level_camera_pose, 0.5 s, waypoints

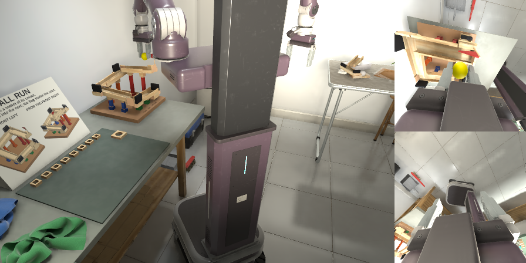R 467 384 1252, 0 100 0, 69 0 -72, 94. L -279 411 1450, -1 100 0, 93 1 -37, 36. Base. Camera 690, 0 52 85, 100 0 0
R617596563500600500569500428094 L430603612499600500593501463036 B500500500

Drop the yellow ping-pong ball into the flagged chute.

L430611615500600500593501463034
